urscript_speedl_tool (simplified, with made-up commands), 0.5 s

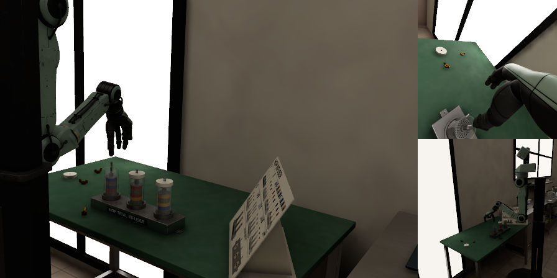R -331 440 1662, 2 100 -1, 16 0 99, 89, tips 19 2 149, 31 110 150, 8 110 150, -13 49 80. Base. Camera 660, 1 23 97, 100 -5 0

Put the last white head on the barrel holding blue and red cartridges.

speedl(in_tool([0.187, 0.136, 0.041, 0.00, 0.00, -0.17]), a=5)
rq_move(57)
set_thumb([0.000, 0.000, 0.000])
set_index([0.000, 0.000, 0.000])
set_middle([0.000, 0.000, 0.000])
set_ring([0.000, 0.000, 0.000])
set_base([0.000, 0.000, 0.000])
